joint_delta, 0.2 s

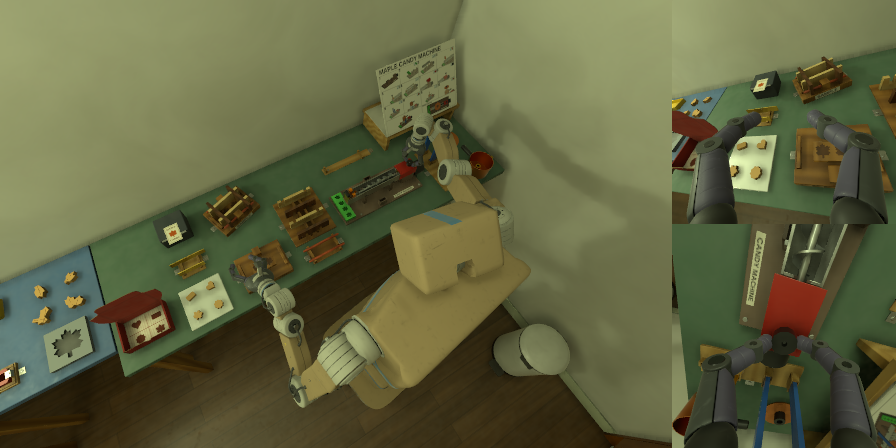R joints 59 26 25 33 -66 -99 26, 485 -494 113, 1 0 -100, 100 10 1, 22, tips 0 -19 145, 0 19 146. L joints -2 23 -6 133 7 -63 93, 481 338 241, 92 10 -37, -1 -96 -28, 51, tips 0 34 145, 0 -33 146. Torso joints 622. Base. Camera -12 334 1303, 35 -28 -89, -62 -78 1

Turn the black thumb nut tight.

R467468540579587453713485t500530485i500458474 L500500500500500501500501t500500500i500500500 B500500500
